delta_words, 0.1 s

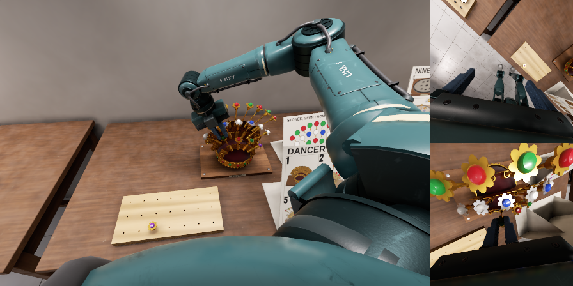R 25 432 463, 43 90 2, 90 -43 9, 14. L -409 154 143, 0 100 0, 81 0 58, 110. Base. Head -36 46. Camera 638, 0 72 70, 100 0 0

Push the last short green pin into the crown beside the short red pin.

R right 3 down 7 away 1 tipaway 0 close 14 L right 0 E501500
